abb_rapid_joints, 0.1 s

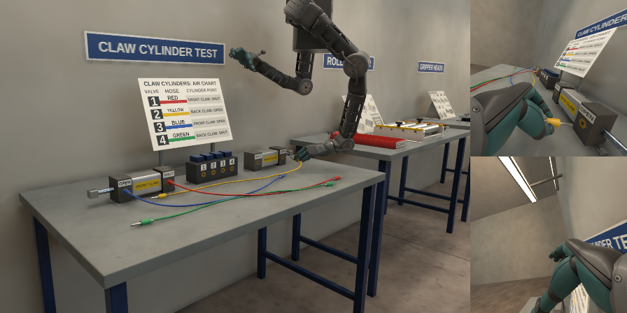R joints -1 15 -34 126 80 -49 -12, 300 117 497, -34 85 -41, 60 53 60, 96, tips 15 -12 123, 21 106 124, 4 106 125, -13 107 122. L joints -53 -1 -16 62 32 67 36, 28 174 50, 75 -27 -60, -49 -84 -24, 3, tips 11 -34 124, 17 -59 125, 7 -46 63, -10 -43 56. Torso joints 640. Base. Camera -112 1824 413, 25 -94 -21, -97 -26 1
T_ROB_R: MoveAbsJ [-0.5,14.7,-34.2,125.9,80.1,-48.7,-12.2], vmax, fine, tool0;
T_ROB_R: g_MoveTo 96.0;
T_ROB_R: Set_thumb [15.0,-12.1,123.1];
T_ROB_R: Set_index [21.1,105.7,124.2];
T_ROB_R: Set_middle [4.0,106.4,125.3];
T_ROB_R: Set_ring [-12.5,106.7,121.6];
T_ROB_L: MoveAbsJ [-52.6,-1.1,-16.3,62.4,32.4,67.3,35.6], vmax, fine, tool0;
T_ROB_L: g_MoveTo 2.8;
T_ROB_L: Set_thumb [10.7,-34.2,123.7];
T_ROB_L: Set_index [16.8,-58.6,125.1];
T_ROB_L: Set_middle [6.5,-45.6,62.7];
T_ROB_L: Set_ring [-9.9,-43.2,55.6];
Set_torso [640.1];
Set_base [0.0,0.0,0.0];

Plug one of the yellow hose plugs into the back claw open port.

T_ROB_R: Set_thumb [14.9,-12.0,123.1];
T_ROB_R: Set_index [21.1,105.6,124.3];
T_ROB_R: Set_middle [3.9,106.3,125.3];
T_ROB_R: Set_ring [-12.6,106.7,121.6];
T_ROB_L: MoveAbsJ [-52.1,-3.1,-17.3,63.4,38.4,67.0,29.6], vmax, fine, tool0;
T_ROB_L: g_MoveTo 0.0;
T_ROB_L: Set_thumb [14.5,-46.8,120.0];
T_ROB_L: Set_index [18.4,-46.8,120.4];
T_ROB_L: Set_middle [6.5,-45.2,62.4];
T_ROB_L: Set_ring [-9.9,-42.8,55.6];
